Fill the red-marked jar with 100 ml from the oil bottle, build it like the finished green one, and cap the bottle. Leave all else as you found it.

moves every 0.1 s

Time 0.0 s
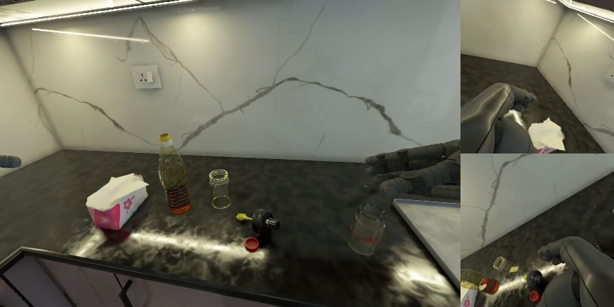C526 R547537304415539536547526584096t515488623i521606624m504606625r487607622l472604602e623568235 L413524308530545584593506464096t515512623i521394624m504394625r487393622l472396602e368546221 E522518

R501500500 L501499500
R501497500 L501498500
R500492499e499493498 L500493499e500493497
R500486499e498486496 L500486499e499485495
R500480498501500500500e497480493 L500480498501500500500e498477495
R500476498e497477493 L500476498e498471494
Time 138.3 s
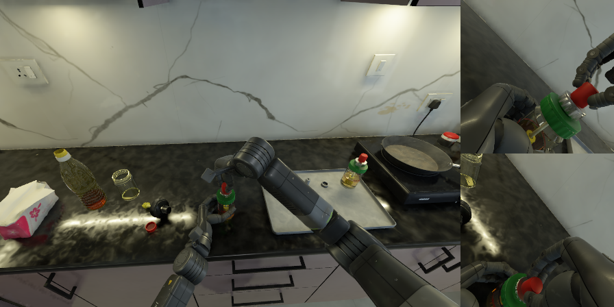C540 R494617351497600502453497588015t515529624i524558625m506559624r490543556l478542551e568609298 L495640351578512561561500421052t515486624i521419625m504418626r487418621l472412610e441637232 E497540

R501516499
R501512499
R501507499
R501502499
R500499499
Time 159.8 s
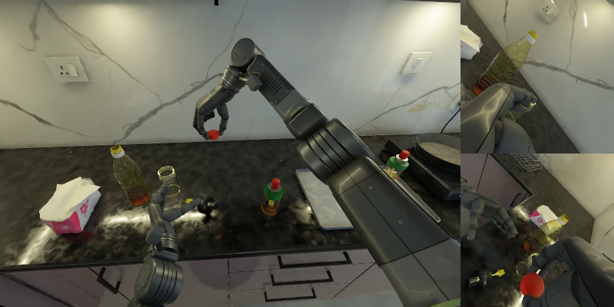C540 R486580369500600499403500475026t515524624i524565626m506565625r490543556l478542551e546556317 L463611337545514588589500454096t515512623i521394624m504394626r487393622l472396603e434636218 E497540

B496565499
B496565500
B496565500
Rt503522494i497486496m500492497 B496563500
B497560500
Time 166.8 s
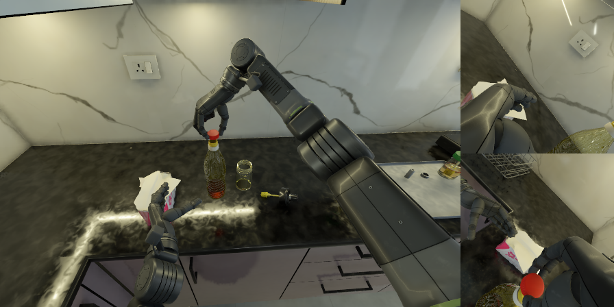C540 R486580369500600499403500475026t515524624i523565626m506565625r490543556l478542551e546556318 L463611337545514588589500454096t515512623i521394624m504394626r487393622l472396603e434636218 E497540

hold
hold
hold
Rt503523494i498486495m500493498
hold
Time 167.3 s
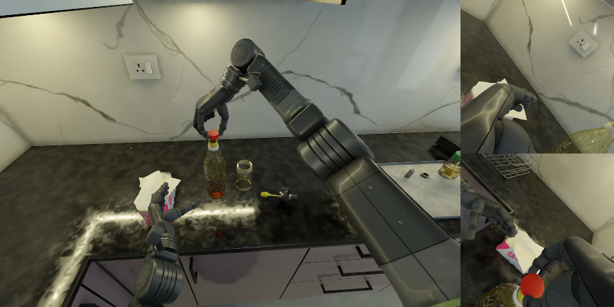C540 R486580369500600499403500475026t515524624i523565626m506565625r490543556l478542551e546556318 L463611337545514588589500454096t515512623i521394624m504394626r487393622l472396603e434636218 E497540

hold
hold
hold
hold
hold
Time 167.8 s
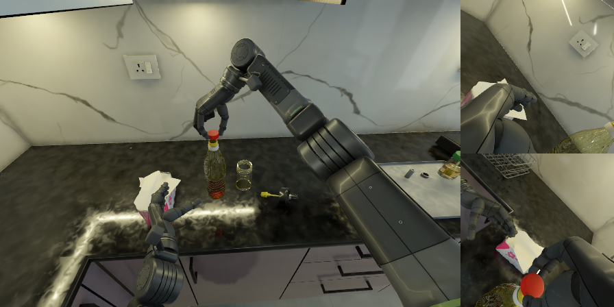C540 R486580369500600499403500475026t515524624i523565626m506565625r490543556l478542551e546556318 L463611337545514588589500454096t515512623i521394624m504394626r487393622l472396603e434636218 E497540

hold
hold
hold
hold
hold
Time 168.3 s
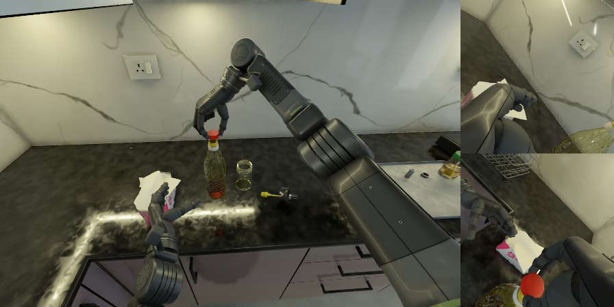C540 R486580369500600499403500475026t515524624i523565626m506565625r490543556l478542551e546556318 L463611337545514588589500454096t515512623i521394624m504394626r487393622l472396603e434636218 E497540

hold
R500503501 L506503507e498501511
R500507504499500501500 L512507516e495502522
R500510506 L518511525e493502534
R500510507499500501500 L520514529e492501540
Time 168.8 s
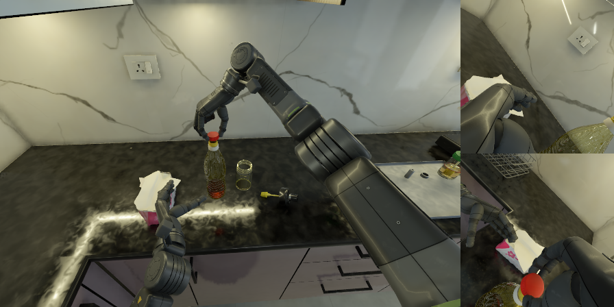C540 R486583371499600498403499475026t515524624i523565626m506565625r490543556l478542551e544556318 L467614343545513588589500454096t515512623i521394624m504394626r487393622l472396603e433636225 E497540

R500510506 L522515532e497500542
R500510503e495497499 L523516533e508500538
R500509501500500500500e500499500 L523515534e518499534
R501508499e502501500 L523514535e522498531
R501507498e503502500 L522513536e523496532
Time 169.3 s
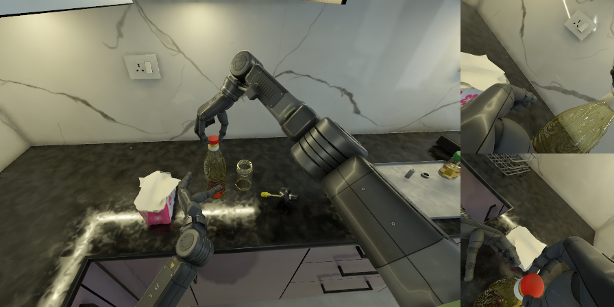C540 R485588373499600498403498475026t515524624i523565626m506565625r490543556l478542551e543556317 L478622359545513588589500454096t515512623i521394624m504394626r487393622l472396603e437636243 E497540

R501506498 L521512535e522494531
R501503499 L518511532499500500500e519493529
R500501499 L516509528e516492527
L512507523e507492526
L509504517e500492523
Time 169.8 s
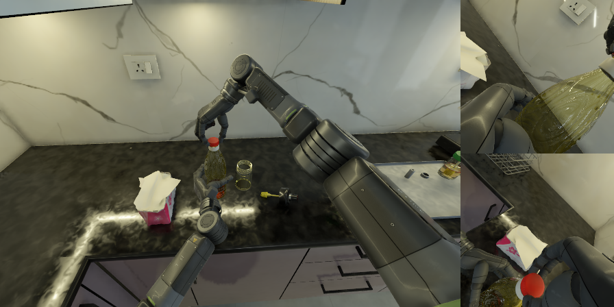C540 R485589373498600498403498475026t515524624i523565625m506565625r490543556l478542551e544556317 L486627375545514588589500454096t515512623i521394624m504394626r487393622l472396603e445633257 E497540

L505502509e496495515
L501501503
L500500499
hold
hold
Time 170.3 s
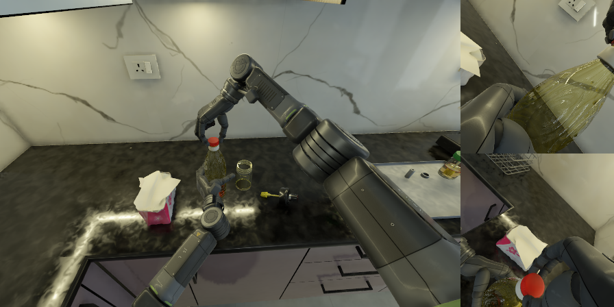C540 R485589373499600498403498475026t515524624i523565625m506565625r490543556l478542551e544556317 L488628377545514588589500454096t515512623i521394624m504394626r487393622l472396603e444631260 E497540

hold
hold
hold
hold
Lt500492502i500507502m500503500r500503500l500503502
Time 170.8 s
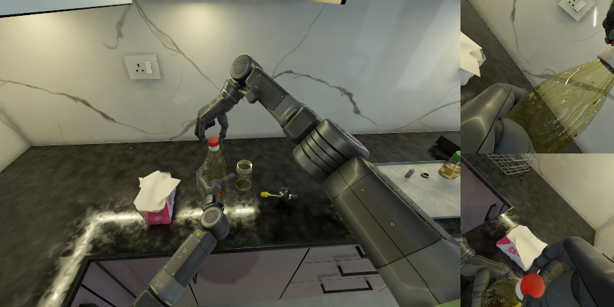C540 R485589373499600498403498475026t515524624i523565625m506565625r490543556l478542551e544556317 L488628377545514588589500454096t515512623i521394624m504394626r487393622l472396603e444631260 E497540

Rt503521495i498487496 Lt500490502i500509502m500505500r500505500l500504502
Lt500491501i500508501l500504502
Rt503520495m500493498 Lt500495500i500504500m500504500r500505500l500504502
Lt500497500i500503500m500504500r500505500l500505502
Rt502519495i499488496m500494498 Lt500496500i500504500m500505500r500505500l499505502
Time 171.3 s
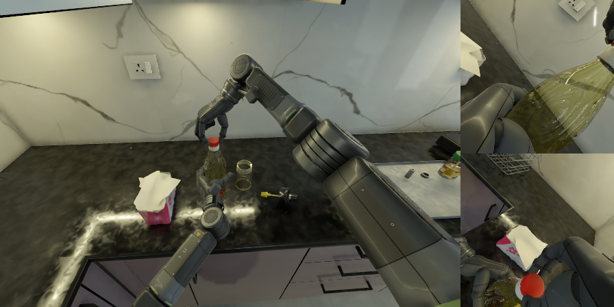C540 R485589373499600498403498475026t516524625i523565625m506565625r490543556l478542551e544556317 L488628377545514588589500454084t515501624i521404626m504400625r488401622l473405607e444631260 E497540

Lt500495500m500505500r500505500l500505502
Li500503500m500505500r500505500l499506501
Lt500501500i500503500m500505500r500505500l499500500
Li500503500m500505500r500505500
Li500503500m500505500r500505500
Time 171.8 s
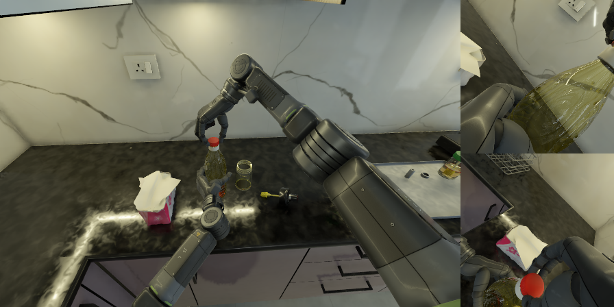C540 R485589373499600498403498475026t516524625i524565625m506565625r490543556l478542551e544556317 L487628377545514588589500454076t515500624i521410626m504407625r488408622l473412610e444631260 E497540

Li500503500m500505500r500505500l500498499
Li500503500m500505500r500505500
Li500503500m500505500r500505500
Li500503500m500505500r500505500
Li500503500m500505500r500505500
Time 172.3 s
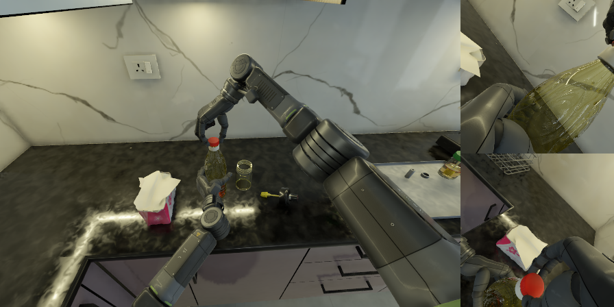C540 R485589373499600498403498475026t516524625i524565625m506565625r490543556l478542551e544556317 L487628377545514588589500454071t515500624i521414626m504415625r488416622l473412609e444631260 E497540

Li500503500m500505500r500505500
Li500503500m500505500r500505500
Li501504500m500505500r500505500
Lm500505500r500505500
Li500504500m500505500r499500500
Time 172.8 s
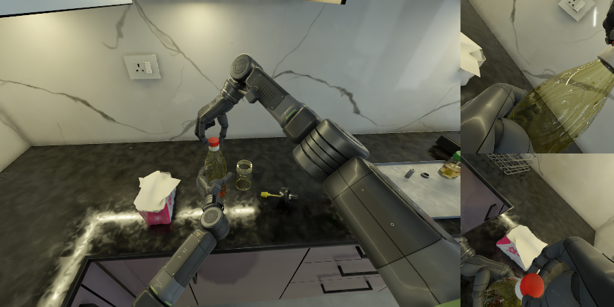C540 R485589373499600498403498475026t516524625i524565625m506565625r490543556l478542551e544556317 L487628377545514588589500454064t515500624i521419626m504423626r488422622l473412609e444631260 E497540

Li500505500m500505500r500499500
Li500505500m500501500
Li500501499
Lt500492501i500503499m500502499r500501500
Lt500485501i500506499m500505499r500502500
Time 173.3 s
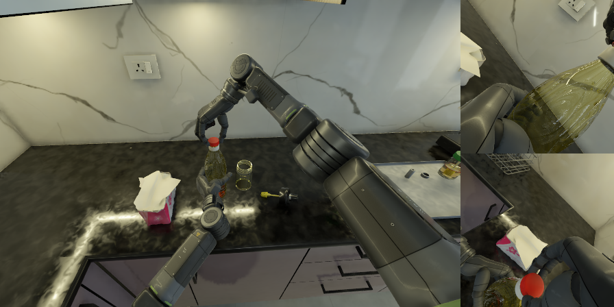C540 R485589373499600498403498475026t516523625i524565625m506565625r490543556l478542551e544556317 L487628377545514588589500454061t515500624i521422625m504424626r488421622l473412609e444631260 E497540

R500501499500503500500 Lt501481500i500509499m500506498l499498500
R500501499500513500500 Lm500507498r500503499l499499500
R501501499500524500500 Li499509499m500508498r500504499
R502501499500535500500 Lt500489500i499510499m500508498r500504499
R501501499500545500500e546518497 Lm500508498
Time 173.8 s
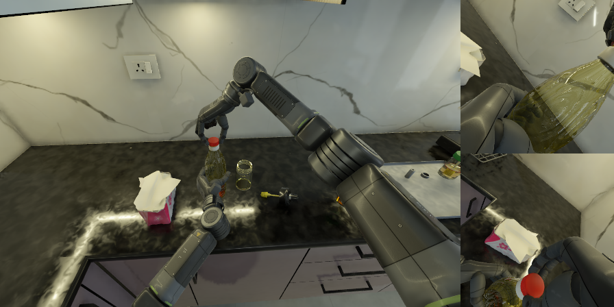C540 R485589373499600498400499502026t515524624i524564625m506565625r490543556l478542551e555563317 L488628377545514588589500454051t515492624i521425625m504426625r488423621l472411609e444631260 E497540

R500501498500551501500 Li500508499r500504500l500499500
R500501498500554501500
R499501498500555501500
R499501499500554500500
R499501499500554500500
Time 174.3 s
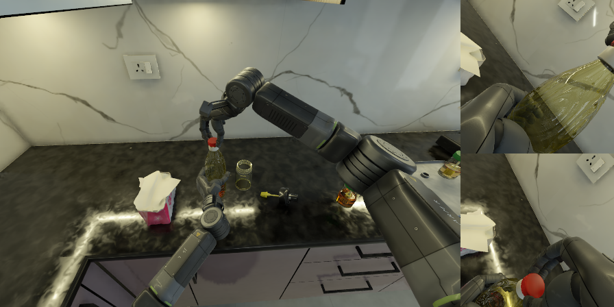C540 R485590373497600500437498578026t514524624i524564625m506565625r490543556l478542551e567564316 L487628377545514588589500454049t515492624i521427625m504427625r487425622l472411609e444632260 E497540

R499501500500554500500
R499501499501554500500
R499501499501554500500e462491503
R499501499500555500500
R499501499500555499500e449487498
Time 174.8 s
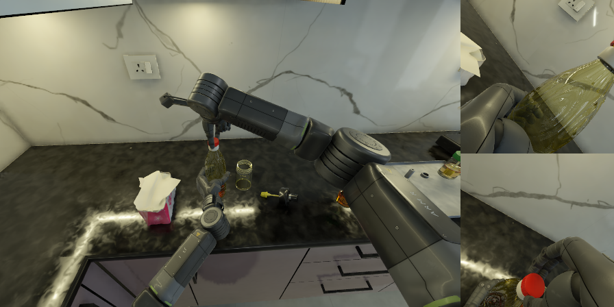C540 R485590373497600502521498598026t514524624i524564625m506565625r490543556l478542551e553560318 L487628377545514588589500454049t515491624i521427625m504428625r487425622l472411609e444631261 E497540

R499501499500551499500t505519496e450479496
R500501498500543499500e458473495 Lt500490500i500506499r500504499
R501501498500530499500e469477494
R501501499500516500500
hold
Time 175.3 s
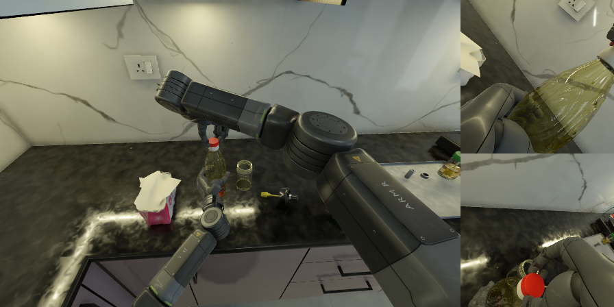C540 R486590373500600503573498568026t515524625i524564625m506565625r490543556l478542551e536551316 L488628378546514588589500454049t515491624i521427625m504428625r487425621l472411609e445631261 E497540

R501501499500501500500
hold
Rt504515497i498491498m500495499
Rt501505499i499497499m500498499
Rt500499500i500501500m500501500e499497500
